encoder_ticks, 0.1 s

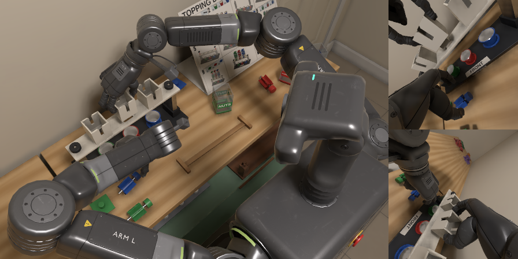R joints 115 6 -97 65 122 -55 -42, 554 118 206, 25 2 -97, -4 100 1, 48, tips 16 14 124, 25 77 125, 7 77 125, -10 43 56, -22 42 50. L joints 125 37 -120 128 66 -85 96, 438 183 83, -5 26 -96, -99 -17 1, 66, tips 15 -6 124, 24 -87 126, 6 -88 126, -10 -41 66, -22 -39 60. Torso joints 229. Base. Camera -15 331 905, 43 -36 -83, -65 -76 -1
3362,2117,942,2792,3434,1417,1570,48,16,14,124,25,77,125,7,77,125,-10,43,56,-22,42,50,3471,2464,683,3500,2799,1079,3137,66,15,-6,124,24,-87,126,6,-88,126,-10,-41,66,-22,-39,60,229,0,0,2048

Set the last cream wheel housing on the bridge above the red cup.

3362,2118,942,2791,3435,1416,1569,33,19,52,113,22,58,121,6,57,119,-10,43,55,-22,42,50,3454,2462,678,3499,2783,1083,3151,67,15,-6,124,24,-88,126,6,-88,126,-10,-41,66,-21,-40,59,229,0,0,2048
